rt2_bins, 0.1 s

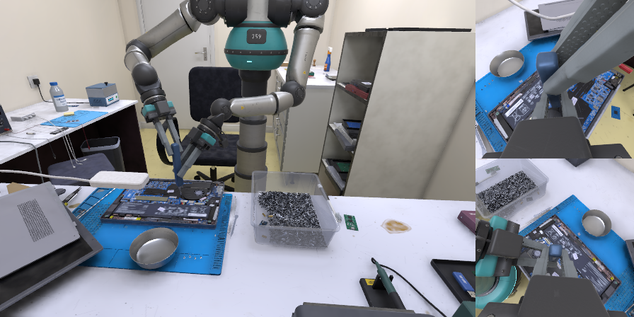R 387 -221 177, 40 41 -82, 70 -71 -1, 19. L 388 -214 107, 51 -51 -69, -71 -71 0, 19. Camera 992 -1 472, -89 -6 -46, -7 100 1

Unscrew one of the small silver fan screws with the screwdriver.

0 128 128 128 128 128 128 251 128 128 128 128 128 128 255
